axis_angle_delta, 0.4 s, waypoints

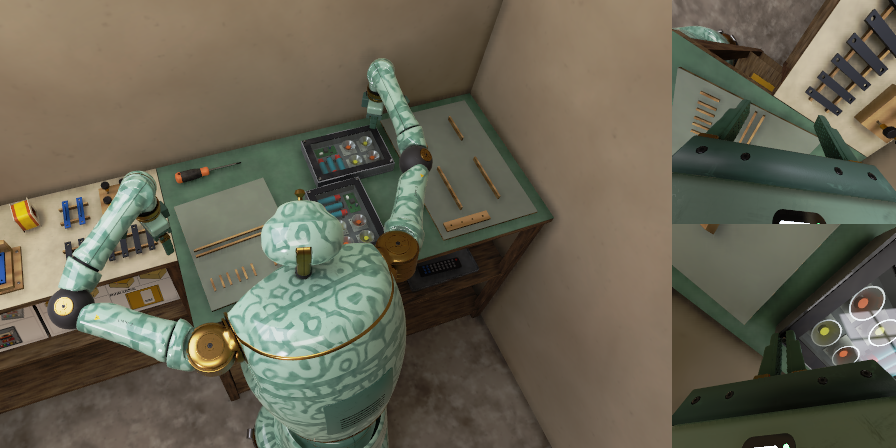R 646 -509 855, -1 0 -100, -76 65 1, 8. L 524 241 916, 0 0 -100, 98 21 0, 90. Base. Camera -295 251 2138, 44 -30 -85, -50 -86 5

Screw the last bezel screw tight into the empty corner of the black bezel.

right position: 0.1 0.0 -0.1; rotation: -0.01 -0.01 -1.00 52.0; gripper: 0.7
left position: 0.0 0.0 0.0
base: 0.0 0.0 0.0
